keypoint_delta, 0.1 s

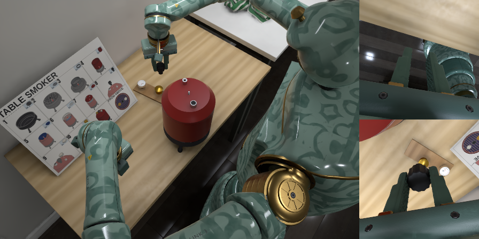R -64 750 673, -1 100 0, -97 -1 -26, 30. L -167 739 266, 0 100 -1, 58 1 81, 22. Base. Camera 1812, 1 86 51, 100 -1 0

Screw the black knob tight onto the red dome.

R515456475473500495532502506 L500500500
